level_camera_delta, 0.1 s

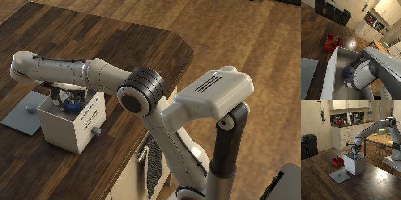R -283 1124 1096, 0 100 1, 78 0 63, 30, tips 21 32 177, 21 103 178, 9 64 89, -15 61 79, -31 60 72. Base. Camera 1279, 0 71 70, 100 0 0

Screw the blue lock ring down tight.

R500501499499545499485t503520496i503479496m500500500r500500500l501500500 B500500500
